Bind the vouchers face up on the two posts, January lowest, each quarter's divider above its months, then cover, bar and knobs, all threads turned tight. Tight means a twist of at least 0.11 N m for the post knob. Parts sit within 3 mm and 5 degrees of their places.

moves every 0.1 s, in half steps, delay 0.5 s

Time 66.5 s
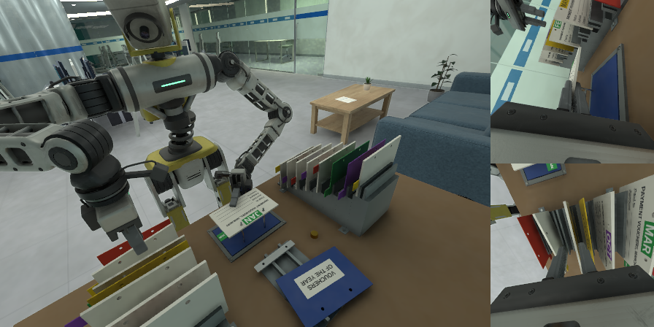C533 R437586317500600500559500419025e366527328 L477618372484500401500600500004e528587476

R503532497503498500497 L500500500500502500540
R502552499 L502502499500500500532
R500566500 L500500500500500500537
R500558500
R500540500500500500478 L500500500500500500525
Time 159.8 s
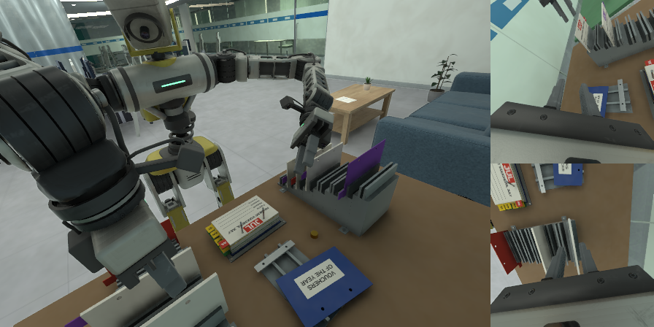C533 R466567286509600501562495422027e408507332 L522569345464534413464581547029e552542464

hold
R500502500
R500514500500502500500 L497500503496500498500
R499530498e492520491 L491502505495500497500
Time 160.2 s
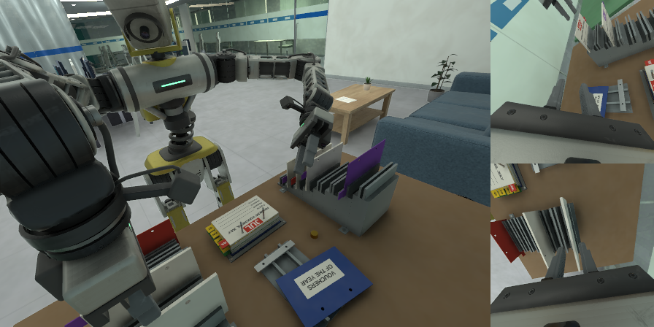C533 R462568282500600500560500420027e410510332 L522569345464534413464581547029e552542464

R499552498e489534486 L487504506491500495500
R499566498e490538488 L481504508489500493503
R500558500 L476504512485502491500
R501538502500500500473 L470502514481502490500
R500518500 L464506516480502488500
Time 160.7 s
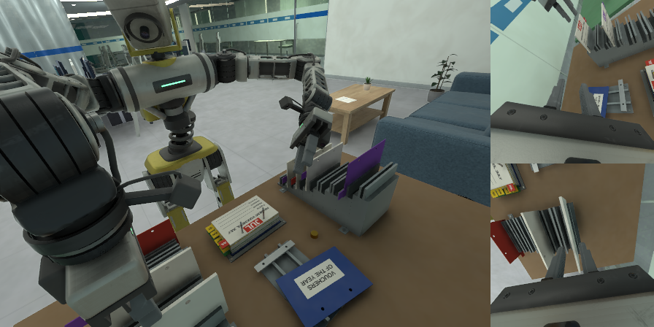C533 R462571282500600500559500419027e410512331 L521569346464533413465582545029e551542465

R500504500 L463504517477502488500
L461506519477502488500
L461506519477500488503
R500496500 L461504519476500486500
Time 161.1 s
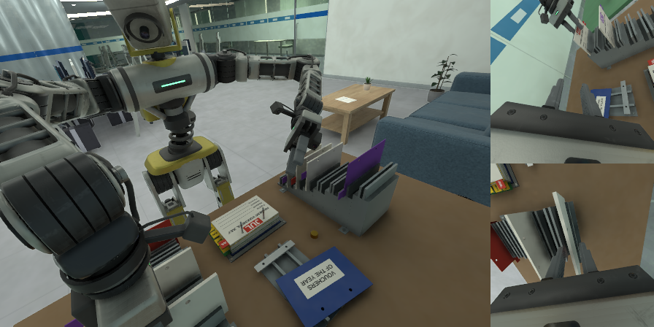C533 R462583282500600500559500419023e409518329 L516570348466525410471589536032e551543467

R500492500 L460504517477502485500
R500482500 L461506519479502486500e496518495
R500470500 L461506519477502488500e498516494
R500450500 L461506519477502488500
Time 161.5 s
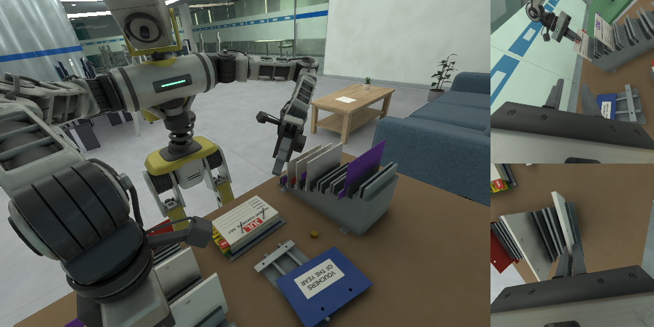C533 R462584282500600500559500419004e409519329 L508571352467512407481596520034e551545468

R501432502 L461506519477502488503
R506416508501502502500 L460506520477502488500
R514408520504502502500 L461506522479502486500
R527420543511502507500 L462506520477500485500
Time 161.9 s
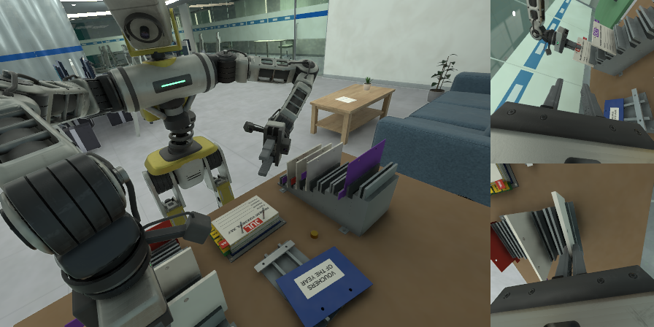C533 R462580282500600500559500419004e409517330 L499572356466499406491600502035e550548468

R539438567519504510500 L461506519476500486500
R541458585523506512500 L461506519477502488500
R534472596527508514500 L461506522479502486503
R523486605528510516500 L461506522479502486500
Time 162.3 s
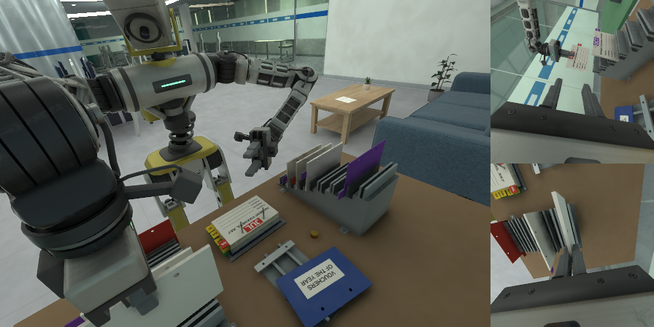C533 R464562284499600502558502419004e411510332 L491574361464487407501599485038e549554466

R516496608528510516500 L462506520477502488500
R510504608530508514500 L460506520477502488500e489522480
R506512609533508515500e491498495 L460506520479502486500
R503516608531510516500 L460508520477502485500
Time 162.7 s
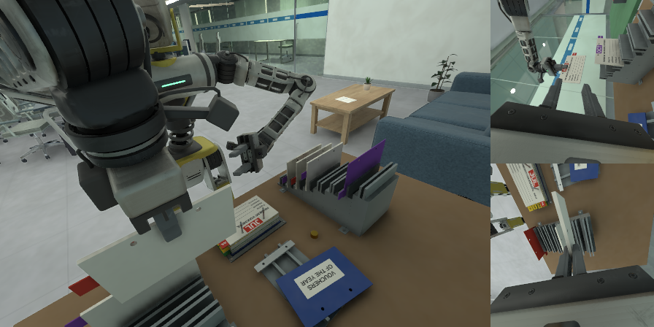C533 R472552301491598518554520418004e423509338 L482575365462475411511594468042e547560464

R503516608531510516500 L461508522477502488500
R503516608531510516500 L464502516478500489500
R502516604530510514500 L471496508481500490487
R499520591524508511500 L485484494487502490500
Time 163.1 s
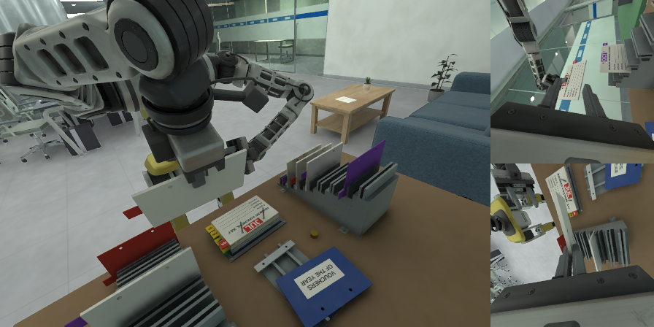C533 R474553325482590540545544422004e421507338 L473576370458464417520586452041e544566460

R495526573516504507500e491510492 L498476481492502493495
R493526549508502504500e491504495 L502476480496500498500
R494520528504502502500e491506495 L504484486
R496510511e495504497 L504492492
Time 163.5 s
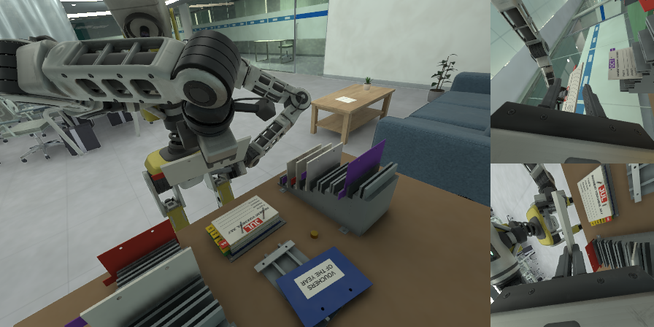C533 R475556349475576560532565431004e420510336 L465577373453455424527574439029e541571457

R498504504
L500500500
L498500501500500500476
hold
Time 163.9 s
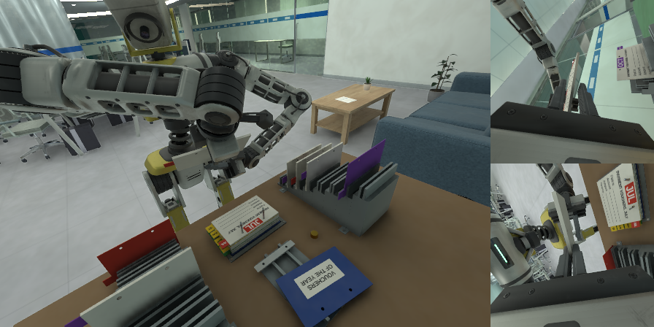C533 R474561361473570566528571436004e418512334 L465572370452453426529571436024e542569454

L500500500
hold
R500500500500500500526
hold
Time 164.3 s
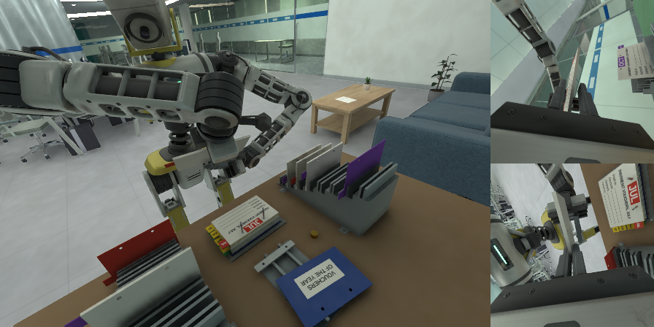C533 R474561361473570567528572436004e417512334 L466572369452453426529571436013e542569454

hold
hold
L500500503
L496510508504500502500
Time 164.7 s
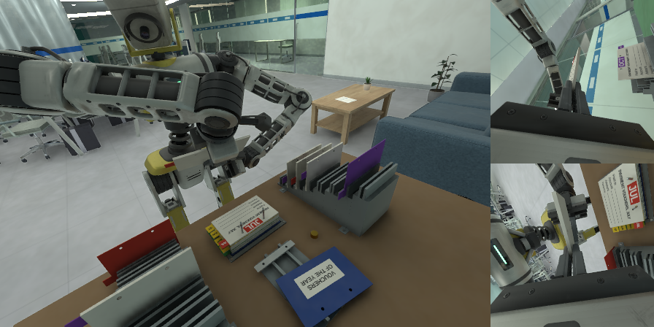C533 R474561361473570567528572436018e417512334 L466572369452453426529571436004e542569454

L495522517507498505500
L495536525512494508500
R500502500 L494546531519492510500e490520523
R503512503499500496500 L500552526524492514500
R506526508497502493497 L507552515527492517500
